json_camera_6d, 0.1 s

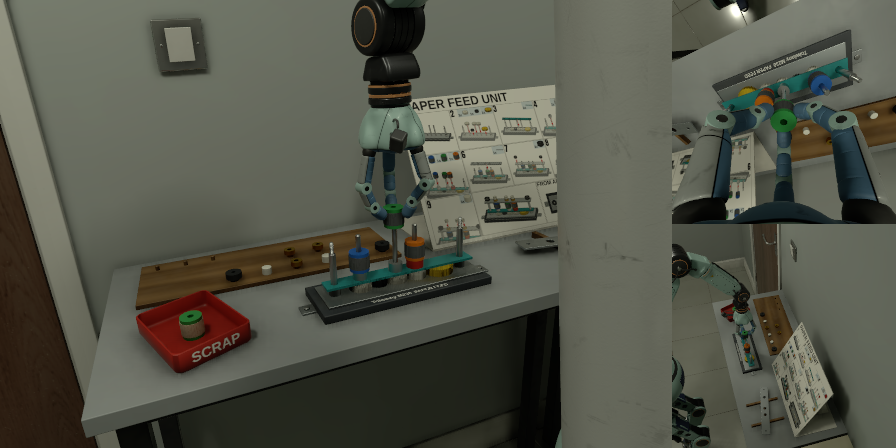R 85 -25 704, 7 94 34, -86 -11 49, 27, tips 0 -22 146, 18 10 146, -19 11 146. Base. Camera 357, -7 -94 -34
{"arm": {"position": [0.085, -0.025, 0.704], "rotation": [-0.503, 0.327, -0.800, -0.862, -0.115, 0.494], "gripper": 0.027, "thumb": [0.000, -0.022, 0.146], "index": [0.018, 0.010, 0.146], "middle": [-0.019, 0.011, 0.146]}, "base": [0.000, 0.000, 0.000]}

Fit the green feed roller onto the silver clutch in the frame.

{"arm": {"position": [0.086, -0.023, 0.705], "rotation": [-0.503, 0.326, -0.800, -0.862, -0.114, 0.495], "gripper": 0.012, "thumb": [0.000, -0.015, 0.144], "index": [0.010, 0.005, 0.143], "middle": [-0.011, 0.007, 0.143]}, "base": [0.000, 0.000, 0.000]}
